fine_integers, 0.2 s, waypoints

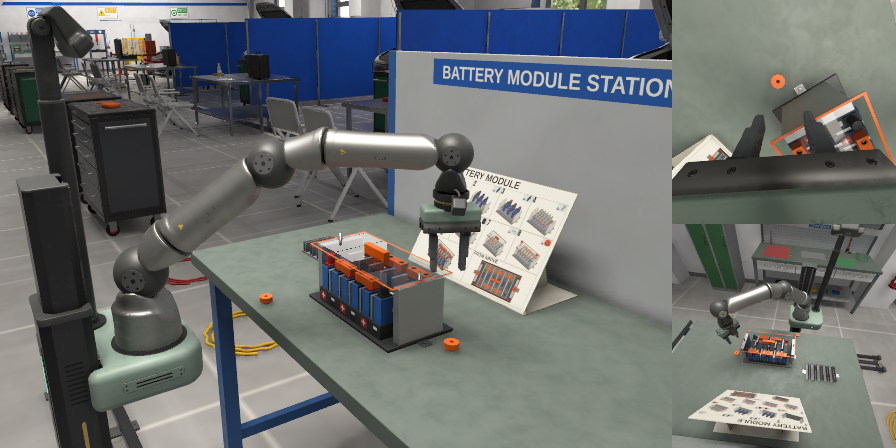R 537 -428 183, -1 0 -100, -89 46 1, 47. Base. Camera -237 -1271 634, 50 81 -31, 85 -53 -2
53690,-42833,18270,16230,-26841,-79,4654,0,0,0

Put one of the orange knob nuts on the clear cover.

53872,-44554,13926,15751,-27198,23,4654,1,-18,0
